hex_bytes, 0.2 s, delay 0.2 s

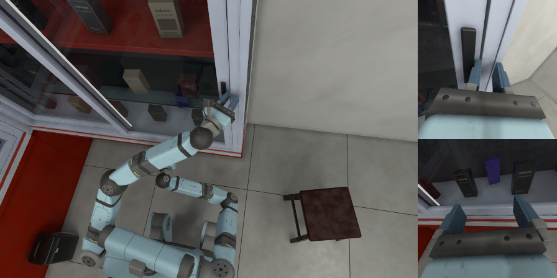R -341 1204 411, 5 14 99, 100 -2 -4, 94. L 1 731 424, 59 -1 81, 81 0 -59, 24. Camera 2116, -10 93 36, 99 10 0

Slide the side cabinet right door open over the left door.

8007FF8008008008000008026F977F8407FA803BA3
